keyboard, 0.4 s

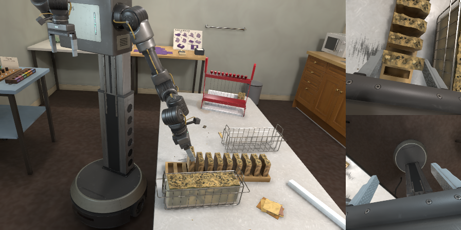R -469 256 1087, 0 100 0, -92 0 40, 110. L 129 630 897, 47 88 2, 5 0 -100, 78. Base. Camera 750, 3 44 90, 100 -7 0

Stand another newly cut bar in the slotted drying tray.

L> x12
